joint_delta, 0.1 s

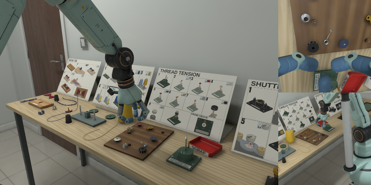R joints 0 15 114 0 26 14, 476 2 138, 25 0 -97, 94 -24 25, 21, tips 0 -19 133, 16 9 133, -16 9 133. Torso joints 247. Camera 20 -565 459, 62 74 -28, 76 -65 -2

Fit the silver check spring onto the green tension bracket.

R503567427497561509499t500500500i500500500m500500500
